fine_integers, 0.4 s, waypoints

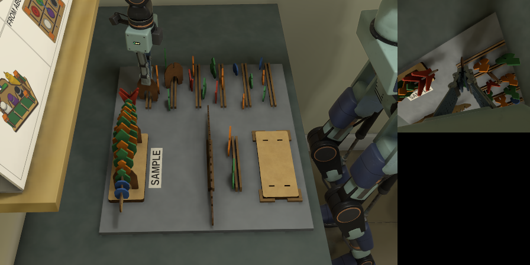R 706 -32 106, 0 0 -100, -31 -95 0, 3. Base. Camera 672 1150 1097, -6 -69 -72, -99 10 -1
70588,-3247,10570,30979,-4998,32,340,0,0,0

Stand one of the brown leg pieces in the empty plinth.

68266,-631,17189,31055,-4616,92,0,0,-1,0
